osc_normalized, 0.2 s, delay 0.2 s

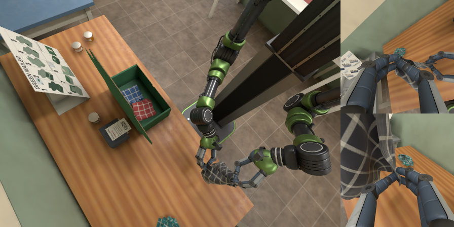R 506 153 198, 66 64 -39, 75 -59 30, 0, tips 0 -6 144, 12 6 146, -12 7 146. L 486 228 354, 86 5 -50, -28 -78 -56, 0, tips 0 5 142, 12 -6 145, -12 -7 145. Base. Camera 705 8 934, -28 -19 -94, -79 60 12

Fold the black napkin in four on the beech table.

[-0.013, -0.089, 0.036, -0.138, -0.031, -0.014, 1.00, 0.000, 0.000, 0.000, 0.000, 0.000, 0.000, 0.000, 0.000, 0.000, -0.002, -0.009, -0.024, -0.079, -0.006, 0.046, 1.00, 0.000, 0.000, 0.000, 0.000, 0.000, 0.000, 0.000, 0.000, 0.000, 0.000, 0.000, 0.000]
